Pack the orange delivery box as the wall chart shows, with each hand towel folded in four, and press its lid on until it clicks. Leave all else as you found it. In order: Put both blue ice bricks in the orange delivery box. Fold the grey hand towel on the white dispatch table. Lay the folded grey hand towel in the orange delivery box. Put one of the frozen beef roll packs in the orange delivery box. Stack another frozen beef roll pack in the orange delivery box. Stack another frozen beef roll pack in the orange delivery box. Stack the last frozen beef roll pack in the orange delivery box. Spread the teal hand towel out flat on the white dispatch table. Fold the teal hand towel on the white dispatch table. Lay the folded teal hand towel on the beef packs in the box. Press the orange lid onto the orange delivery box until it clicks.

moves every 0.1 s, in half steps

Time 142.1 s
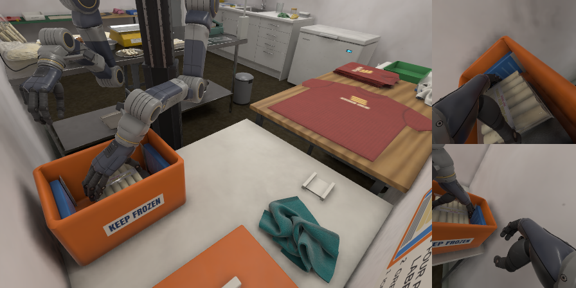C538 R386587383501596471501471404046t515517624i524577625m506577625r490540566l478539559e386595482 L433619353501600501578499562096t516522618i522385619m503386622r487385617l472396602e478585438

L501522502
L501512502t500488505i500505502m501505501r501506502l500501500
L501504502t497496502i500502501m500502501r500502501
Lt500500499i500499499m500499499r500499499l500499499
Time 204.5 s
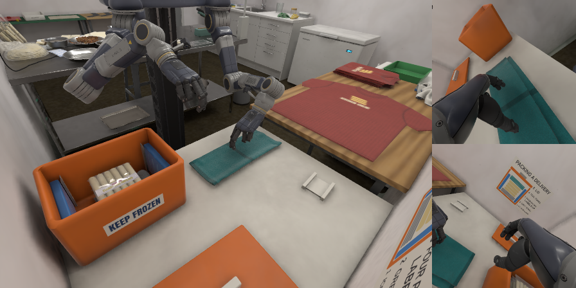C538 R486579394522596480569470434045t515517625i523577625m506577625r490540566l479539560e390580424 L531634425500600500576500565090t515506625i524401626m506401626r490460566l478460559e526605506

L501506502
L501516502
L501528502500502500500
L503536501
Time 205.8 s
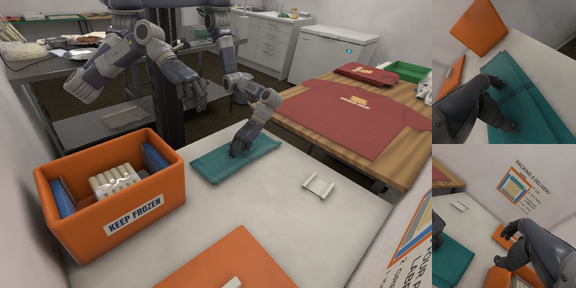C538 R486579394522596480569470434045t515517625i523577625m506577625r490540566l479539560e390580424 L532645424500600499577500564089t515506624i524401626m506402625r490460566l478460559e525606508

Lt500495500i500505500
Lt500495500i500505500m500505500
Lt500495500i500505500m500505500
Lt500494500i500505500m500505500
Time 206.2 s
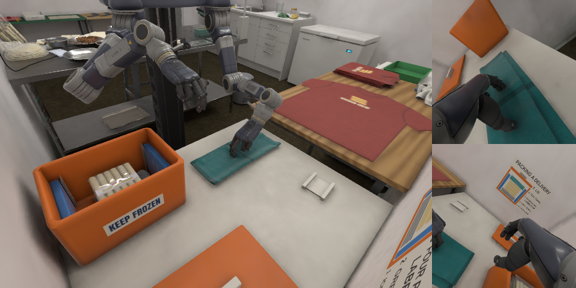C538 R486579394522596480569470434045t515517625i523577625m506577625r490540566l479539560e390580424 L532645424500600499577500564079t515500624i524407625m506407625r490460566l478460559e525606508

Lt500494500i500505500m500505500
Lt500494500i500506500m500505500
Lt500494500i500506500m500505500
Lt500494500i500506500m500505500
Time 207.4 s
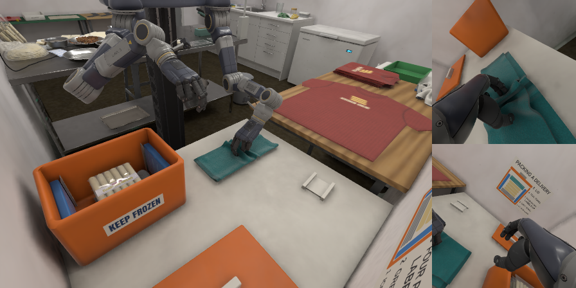C538 R486579394522596480569470434045t515517625i523577625m506577625r490540566l479539560e390580424 L532645424500600500577500564049t514486624i524422625m506423625r490460566l478460559e525606508

Lt501496500i500505500m500504500
Lt501496500i500505500m500504500
Lt500495500i500505500m500504500
Li500505500m500504500
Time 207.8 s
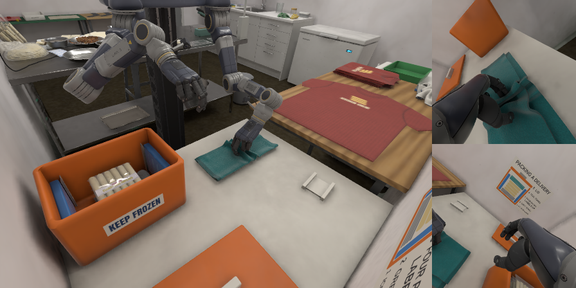C538 R486579394522596480569470434045t515517625i523577625m506577625r490540566l479539560e390580424 L532645424500600500577500564041t515483624i524427625m506427625r490460566l478460559e525606508

Lt500495500i500505500m500504500
Lt500495500i500505500m500504500
Li500505500m500504500
Lt500495500i500505500m500504500
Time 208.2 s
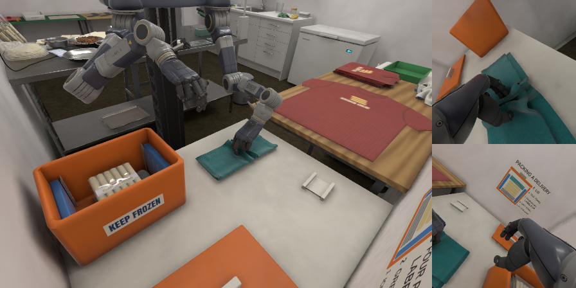C538 R486579394522596480569470434045t515517625i523577625m506577625r490540566l479539560e390580424 L532644424500600500577500564034t515480625i524431626m506431625r490460566l478460559e525606508

Lt500494500i500506500m500504500
Li500506500m500505500
Lt500493500i500507500m500505500
Lt500493499i499508499m500505500
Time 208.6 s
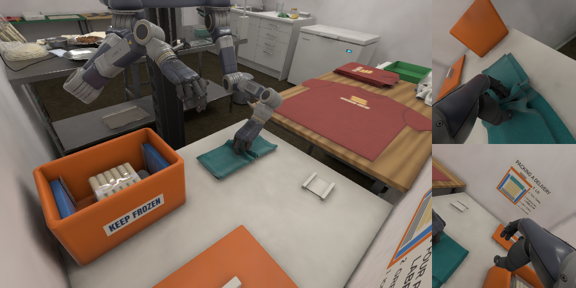C538 R486579394522596480569470434045t515517625i523577625m506577625r490540566l479539560e390580424 L532644424500600500577500564028t515478625i524436626m507434626r490460566l478460559e525606508

Lt500497499i499508499m500506500
Li499504499m500506499
Lm500507499
Lm500507499
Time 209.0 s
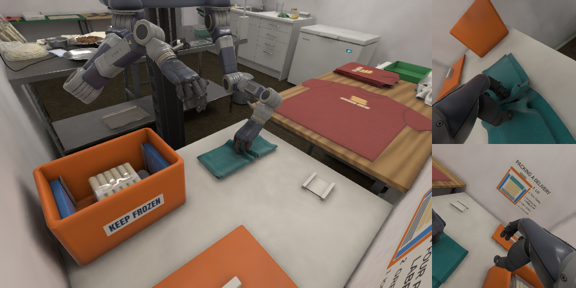C538 R486579394522596480569470434045t515517625i523577625m506577625r490540566l479539560e390580424 L532644424500600500577500564026t514479625i524439626m507438626r490460566l478460559e525606508

hold
Lt501491499i499505499m499504498
Lt502479495i499511496m499509495r500500497l501500498
Lt503468491i498516495m499514493
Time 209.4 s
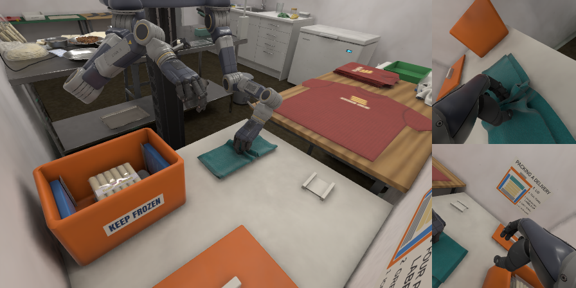C538 R486579394522596480569470434045t515517625i523577625m506577625r490540566l479539560e390580424 L532644424500600500577500564020t515477624i524441625m507441625r490460565l479460558e525606508

Lt503467489i497516494m499515493r500500497l501500497
Lr500500497
Lt502473490i497514494m498514493r500500497l500500498
Lt502473490i498515494m498515493r500500497l500500498
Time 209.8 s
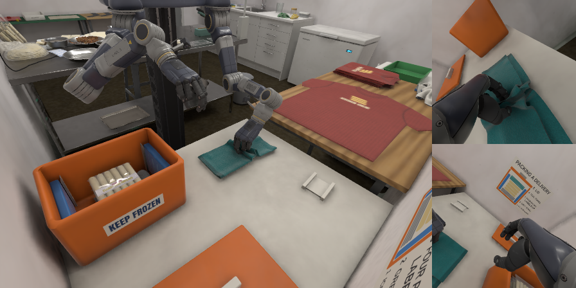C538 R486579394522596480569470434045t515517625i523577625m506577625r490540566l479539560e390580424 L532644424500600500577500564012t516470623i523444625m506443625r490460561l479460555e525606508

Lt503473490i498516494r500500497l500499498
Ll500499498
Lt502472489m500515492r500499497l500499498
L501498504t502471489m501515492l500499498
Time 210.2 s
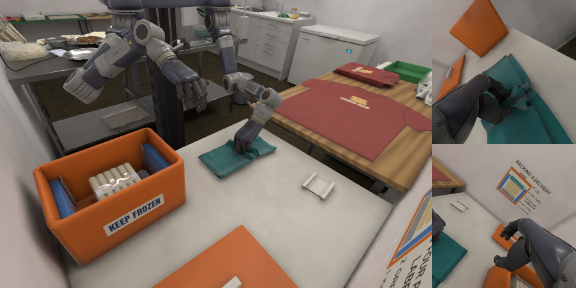C538 R486579394522596480569470434045t515517625i523577625m506577625r490540566l479539560e390580424 L532644424500600500577500564011t516471624i525445625m504444625r490460558l479459553e525606508

L501490504i496515494l500499498
L502474503r499499499
L501454502t501470489i495517494m496515493
L498432501500498500500r499499499
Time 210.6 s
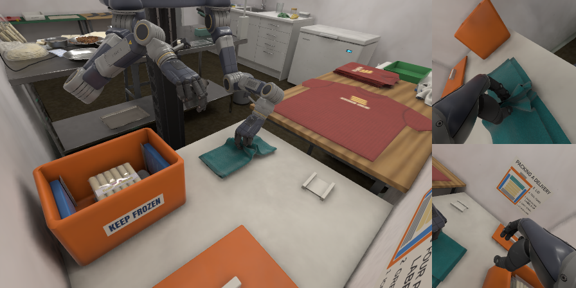C538 R486579394522596480569470434045t515517625i523577625m506577625r490540566l479539560e390580424 L532637424500600500577500564011t517471624i525445626m509445626r490459557l478458551e526605507

L498416501499494503500i495517493m496516492r500498499
L500406500498490504500t502468488i495518493m497517492
L502400499497486502500m500517491
L500396500498480504500
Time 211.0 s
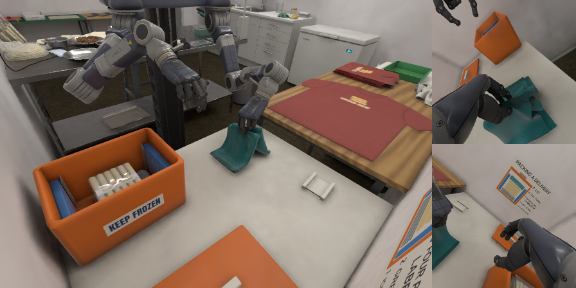C538 R486579394522596480569470434045t515517625i523577625m506577625r490540566l479539560e390580424 L532616424499600498570502571010t516472625i528448626m504446626r490457556l478458551e528602503

L500396500496476505500t502466487i492515493m501517491
L499396498495476503500t503466487
L499396498495476503500
L499396498495476503500i495518492e501466466
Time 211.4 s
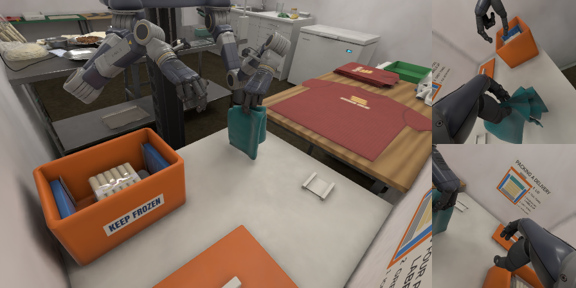C538 R486579394522596480569470434045t515517625i523577625m506577625r490540566l479539560e390580424 L532593423496600494556507583010t514471624i523446626m506446627r490457556l478458551e529596498

L500398500495474503500
L500396500493474504500
L500396500493476504500t505467487
L500406500495478503500
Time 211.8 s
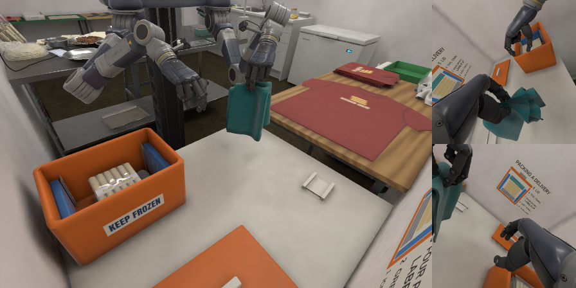C538 R486579394522596480569470434045t515517625i523577625m506577625r490540566l479539560e390580424 L532571422495599488539513591010t512471624i523446626m506445627r490457556l478458551e530587490

L500418500497480502500
L498438501496486501500
L498460501497490499500
L499478503
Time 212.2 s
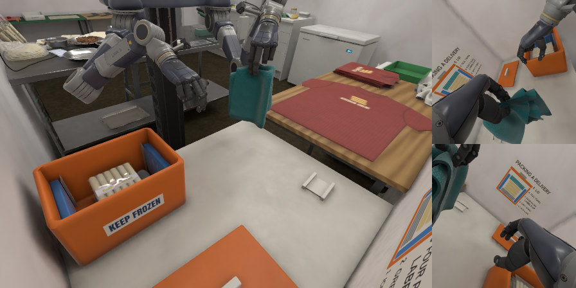C538 R486579394522596480569470434045t515517625i523577625m506577625r490540566l479539560e390580424 L531559421496599486530515594010t511471624i523447626m506445627r490457556l478458551e531580486

hold
hold
hold
hold
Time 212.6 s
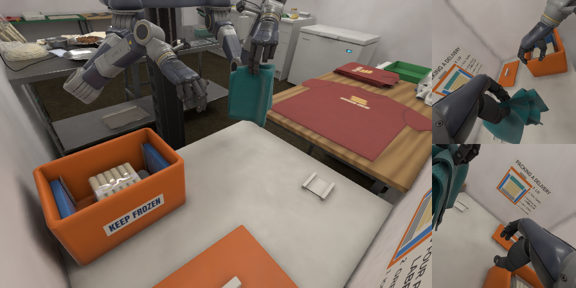C538 R486579394522596480569470434045t515517625i523577625m506577625r490540566l479539560e390580424 L532559421496599486530515594010t511471624i523447626m506445627r490457556l478458551e531579485

hold
hold
L502500503
hold
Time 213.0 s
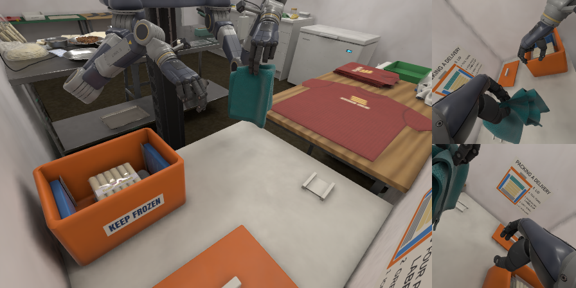C538 R486579394522596480569470434045t515517625i523577625m506577625r490540566l479539560e390580424 L532559421496599486530515594010t511471624i523447626m506445627r490457556l478458551e532579485

hold
hold
hold
hold
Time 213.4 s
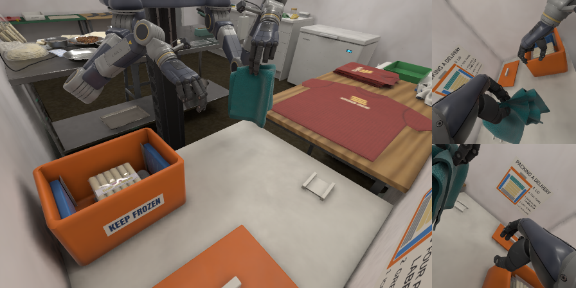C538 R486579394522596480569470434045t515517625i523577625m506577625r490540566l479539560e390580424 L532559421496599486530515594010t511471624i523447626m506445627r490457556l478458551e532579485

hold
hold
B501499497
B503498487
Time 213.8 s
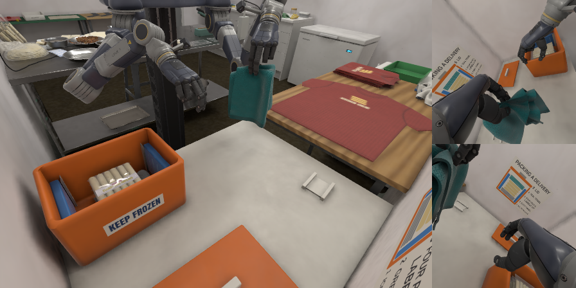C538 R485579394521596479569470434045t515517625i523577625m506577625r490540566l479539560e390580424 L531559421496599486530515594010t511471624i523447626m506445627r490457556l478458551e531579485

L499498503500498500500 B506495473
B510492459
B513489448
B515488439
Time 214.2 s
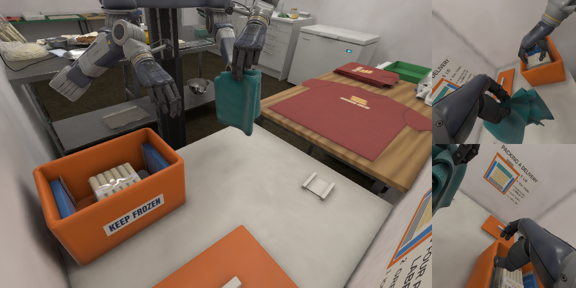C538 R465579384518596477559470425045t515517625i523577625m506577625r490540566l479539560e377580426 L515559404494599487542515590010t512471624i523446626m506445627r490457556l478458551e525579471

B516487432
B516486428
L499496506t505467487 B516485428
B516485430
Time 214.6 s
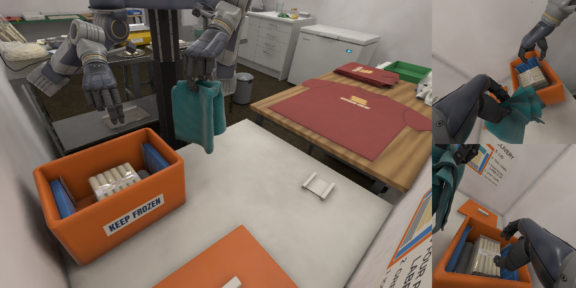C538 R431579374513596473541470414045t515517625i523577625m506577625r490540566l479539560e355580434 L484559383491599488561514578010t515470624i523446627m506445627r490457556l478458551e509579446

Li496519492 B515487434
Lm498518490 B514489442
B512491452
Lt502466487i491517493 B509493464
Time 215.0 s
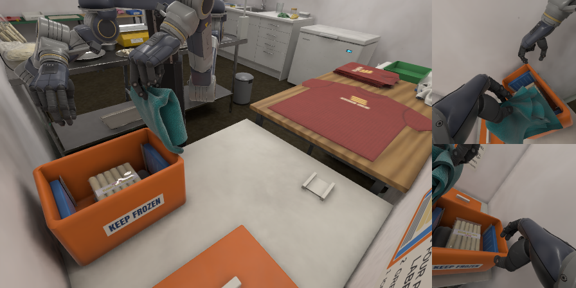C538 R404579371509596472526470408045t515517625i523577625m506577625r490540566l479539560e338580445 L457559371490599490573514567009t518471625i529448626m509446627r490457556l478458551e491579428

Lm496519489 B505495477
Lt500465487
L503498505499502503500t500464486i490517493
Lm497519489
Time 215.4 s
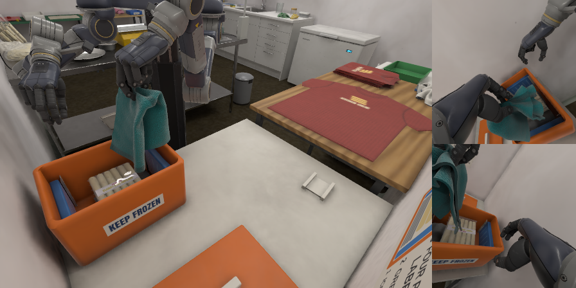C538 R399579372508595471524470408045t515517625i523577625m506577625r490540566l479539560e334580447 L453559371489599490575515565009t518471625i529448626m507446627r490457556l478458551e487579425

hold
hold
Lm497519489
hold
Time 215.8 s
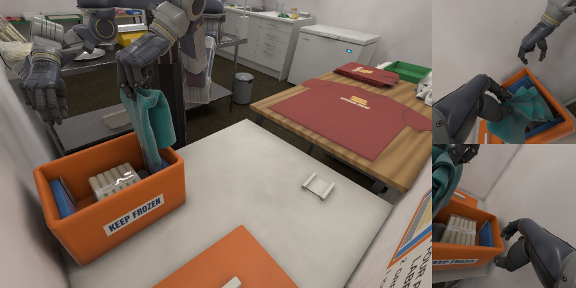C538 R399579371508596471524470407045t515517625i523577625m506577625r490540566l479539560e334580447 L453559370488599490575515565009t518472625i528449626m507446627r490457556l478458551e487579425

hold
Li491517493
hold
Li492518492m498519489
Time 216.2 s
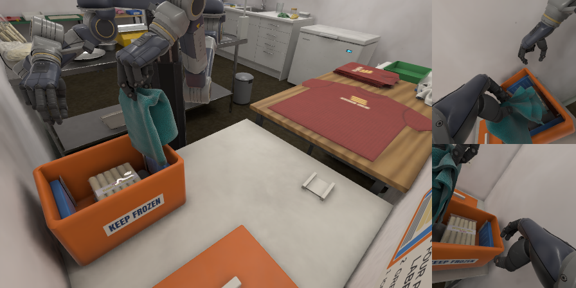C538 R400579371508596471524470408045t515517625i523577625m506577625r490540566l479539560e334580447 L453559370488599490575515565009t516471625i523447626m506447627r490457556l478458551e487579425

Li495520491
hold
hold
hold
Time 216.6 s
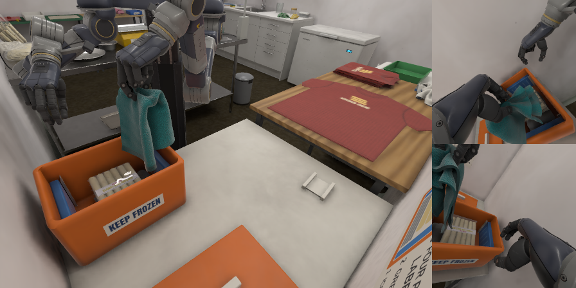C538 R399579371508596471524470407045t515517625i523577625m506577625r490540566l479539560e334580447 L453559370488599490575515565009t516471625i523446627m506447627r490457556l478458551e487579425

L501498502
L500498500
L497498499
L497500499
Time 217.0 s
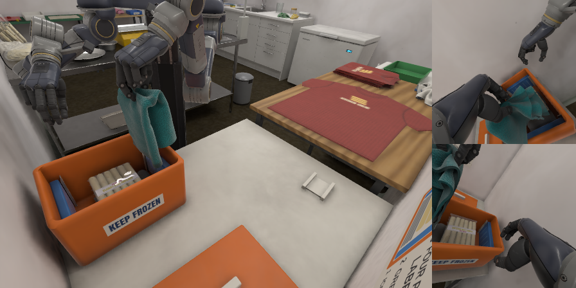C538 R400579371508596471524470407045t515517625i523577625m506577625r490540566l479539560e334580447 L452559370488599490575515565009t516471625i523446627m506447627r490457556l478458551e487579425

L500508500
L501520502
L502536503
L501550502502498499500
